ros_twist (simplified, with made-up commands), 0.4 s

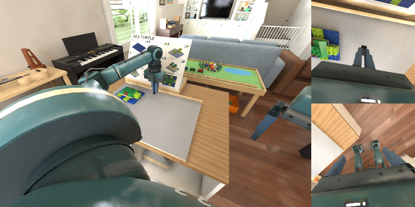R 352 -8 247, 0 0 -100, 0 -100 0, 110. L 432 523 83, 1 -1 -100, 39 -92 1, 9. Base. Head 52 40. Camera 81 67 465, 47 60 -64, 79 -61 0

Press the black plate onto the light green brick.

right_twist: {linear: {x: 0.000, y: 0.000, z: 0.000}, angular: {x: 0.00, y: 0.00, z: 0.00}}
right_gripper: {position: 0.110}
left_twist: {linear: {x: -0.160, y: 0.172, z: -0.006}, angular: {x: 0.00, y: -0.01, z: 0.07}}
left_gripper: {position: 0.000}
cmd_vel: {linear: {x: 0.000, y: 0.000}, angular: {z: 0.000}}
head: {pan: 0.00, tilt: 0.00}
